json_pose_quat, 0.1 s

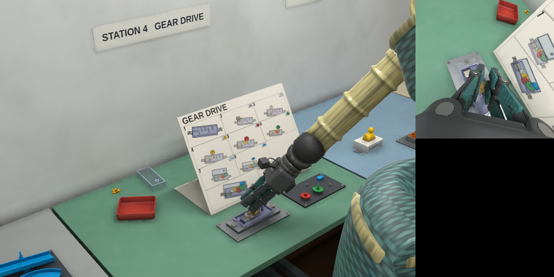R 665 131 61, 17 64 -75, 97 -26 0, 12. Camera -513 490 900, 87 -18 -46, -21 -98 -3
{"arm": {"position": [0.665, 0.131, 0.061], "rotation": [0.214, -0.743, -0.569, -0.281], "gripper": 0.012}}

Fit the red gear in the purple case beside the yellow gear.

{"arm": {"position": [0.665, 0.130, 0.064], "gripper": 0.021}}
